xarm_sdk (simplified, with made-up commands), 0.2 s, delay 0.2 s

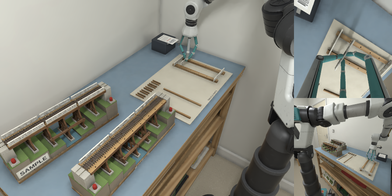R 163 -712 63, 1 0 -100, -74 67 -1, 10, tips 0 -4 199, 13 8 200, -13 8 200. Base. Camera 500 480 817, -7 -75 -66, -100 9 0
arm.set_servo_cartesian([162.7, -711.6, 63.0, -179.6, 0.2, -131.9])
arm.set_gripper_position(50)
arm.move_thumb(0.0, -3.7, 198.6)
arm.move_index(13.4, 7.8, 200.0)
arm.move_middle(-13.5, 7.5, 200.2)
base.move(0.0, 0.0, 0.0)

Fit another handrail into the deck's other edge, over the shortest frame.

arm.set_servo_cartesian([213.4, -627.7, 98.4, -180.0, -0.1, -131.9])
arm.set_gripper_position(0)
arm.move_thumb(0.0, 4.6, 195.8)
arm.move_index(10.2, 1.0, 198.5)
arm.move_middle(-11.6, 1.3, 198.7)
base.move(-0.1, 0.1, 0.0)
